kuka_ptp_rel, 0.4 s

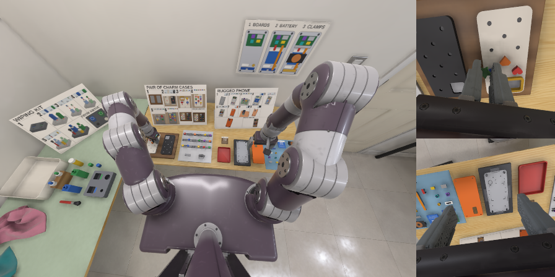R joints 11 14 28 122 0 16 -11, 336 -241 1050, 0 0 -100, 0 100 0, 94. L joints 29 63 19 79 2 19 -48, 433 393 864, 0 -1 -100, 31 95 -1, 17. Torso joints 852. Base. Camera 9 5 1710, 48 3 -88, 6 -100 0

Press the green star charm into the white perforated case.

R: PTP_REL {A1 0.00, A2 0.08, A3 -0.02, A4 -0.09, A5 0.01, A6 0.05, A7 -0.01}
L: PTP_REL {A1 6.68, A2 2.61, A3 -0.87, A4 -3.27, A5 0.04, A6 1.51, A7 -7.51}
L: GRIP(0.2)
